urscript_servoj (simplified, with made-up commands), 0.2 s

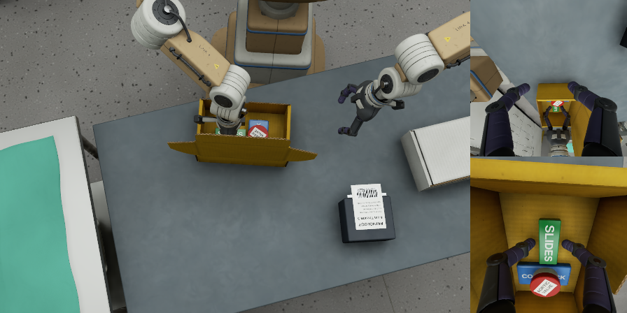R joints 95 3 -119 72 -63 12 -19, 436 -119 23, 0 1 -100, -100 -1 0, 44, tips 0 -30 146, 0 30 147. L joints 105 33 -103 101 -66 16 -17, 404 164 146, -1 -29 -96, 100 2 -1, 64, tips 0 41 146, 0 -40 147. Torso joints 514. Base. Camera 807 -81 1280, -24 -2 -97, -6 100 0
right: servoj([1.6504, 0.0450, -2.0835, 1.2535, -1.0932, 0.2115, -0.3312])
right: rq_move(167)
right: set_thumb([0.000, -0.030, 0.146])
right: set_index([0.000, 0.030, 0.147])
left: servoj([1.8271, 0.5699, -1.8035, 1.7666, -1.1500, 0.2807, -0.3046])
left: rq_move(126)
left: set_thumb([0.000, 0.041, 0.146])
left: set_index([0.000, -0.040, 0.147])
set_torso([0.514])
set_base([0.000, 0.000, 0.0000])

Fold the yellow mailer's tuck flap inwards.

right: servoj([1.6967, 0.0605, -2.0563, 1.2958, -1.1274, 0.2294, -0.3145])
right: rq_move(166)
set_base([0.000, 0.000, 0.0002])
